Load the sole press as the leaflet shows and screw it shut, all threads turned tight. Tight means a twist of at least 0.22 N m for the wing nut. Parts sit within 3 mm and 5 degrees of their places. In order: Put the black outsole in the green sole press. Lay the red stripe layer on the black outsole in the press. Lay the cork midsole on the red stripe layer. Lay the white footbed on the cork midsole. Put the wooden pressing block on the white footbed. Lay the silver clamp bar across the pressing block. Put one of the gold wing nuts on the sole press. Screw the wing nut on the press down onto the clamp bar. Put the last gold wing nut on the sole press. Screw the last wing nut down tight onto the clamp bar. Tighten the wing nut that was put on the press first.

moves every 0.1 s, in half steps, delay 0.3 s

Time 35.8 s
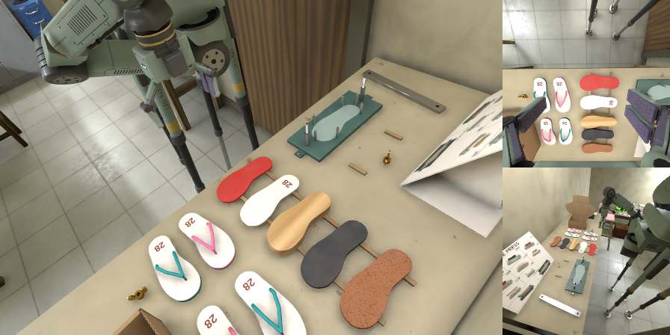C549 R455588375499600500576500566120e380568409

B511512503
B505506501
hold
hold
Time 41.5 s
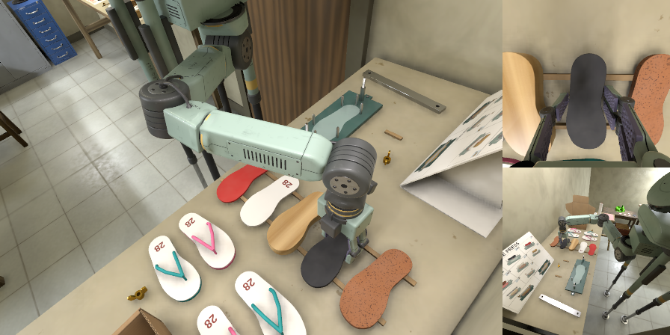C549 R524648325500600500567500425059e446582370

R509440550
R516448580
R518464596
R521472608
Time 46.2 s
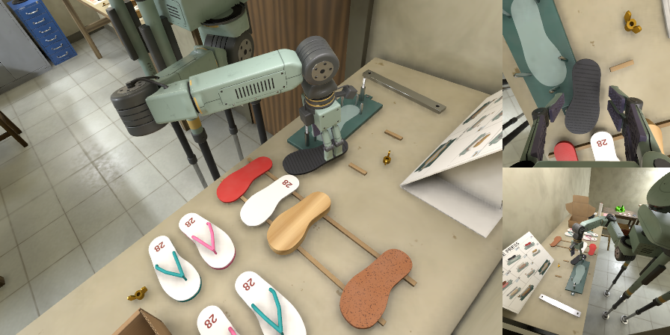C549 R525638388510599510536506407073e429585375

R502512502
hold
hold
R500500500500500500478
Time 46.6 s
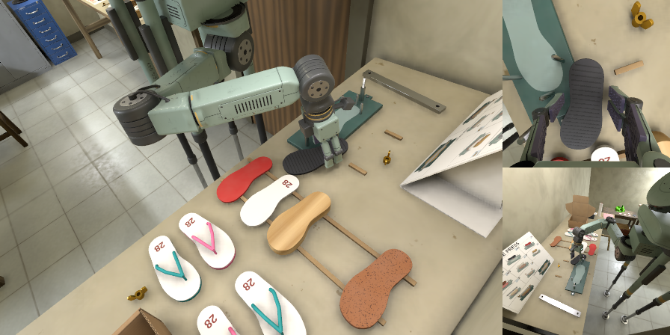C549 R526646389512599512537506407073e428590375

hold
hold
hold
hold
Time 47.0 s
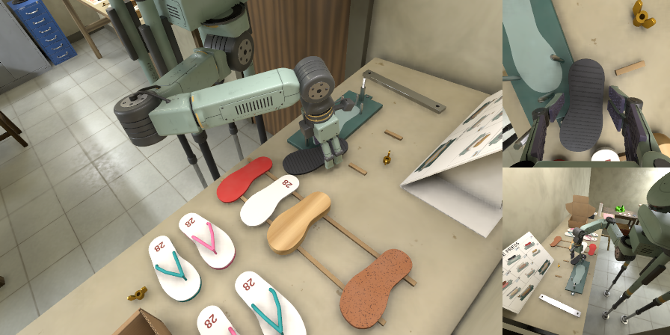C549 R526646389512599512537506407072e428590375

hold
hold
R500500500500500500495
hold
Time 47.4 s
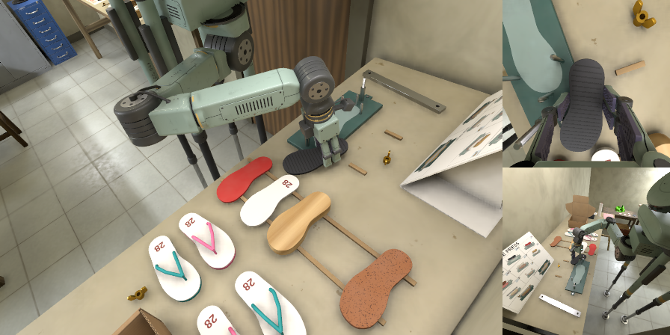C549 R526646389512599512537506407055e428590375

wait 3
R500488500
R500472498
R498450492
R498430482500502500500
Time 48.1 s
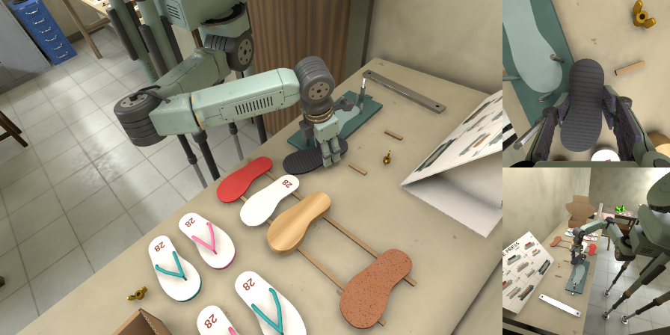C549 R526646389512599512537506407054e428590375

R493428456498506504500
R490438430496512506500
R490460410494520508500
R487482400490524512500
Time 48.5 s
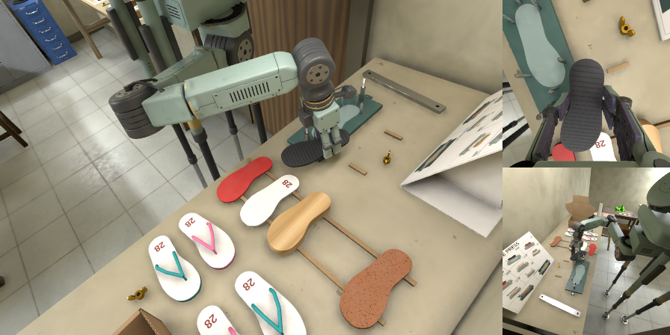C549 R526634386513599511536506407054e428585376

R487498394490524512500
R487508396490522512500
R488522410492518510500
R490532430494514508500
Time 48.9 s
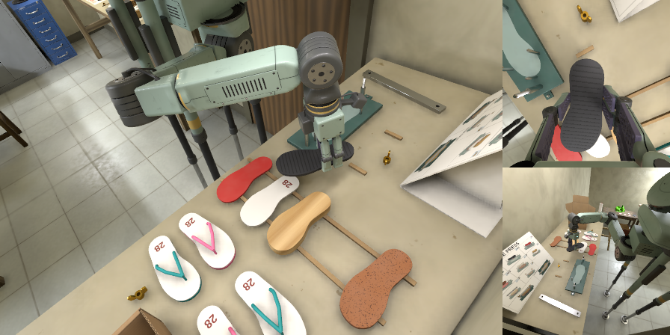C549 R523626366507600505521504402054e430578376

R495534458496508504500
R498530482
R500518496
hold
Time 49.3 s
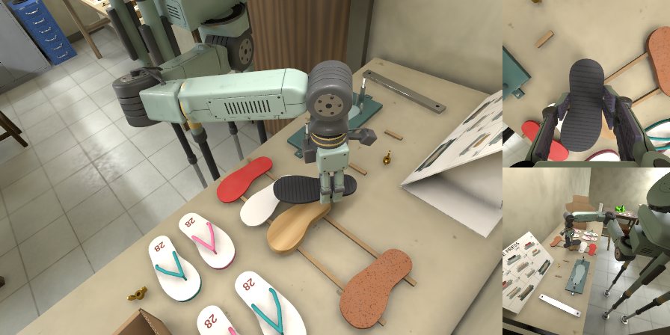C549 R521631349500600501509501400054e434577375

hold
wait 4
R500506500
R500516502
R502526502
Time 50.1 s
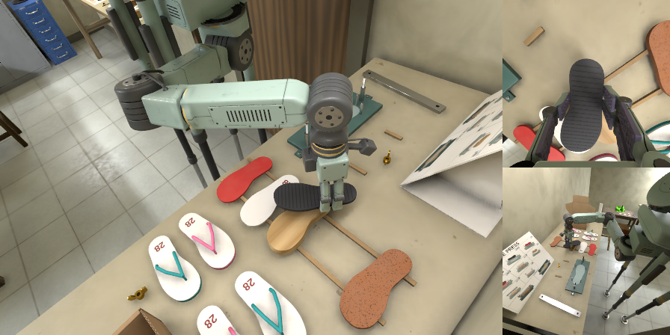C549 R521634347500600500508500400054e434579374

R502532500
R500528500
R500518502
R500508502
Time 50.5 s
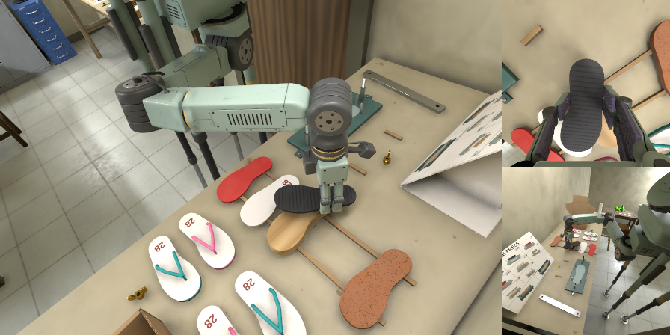C549 R521638348500600500508500400054e434581374

R500502500498500500516
hold
hold
hold
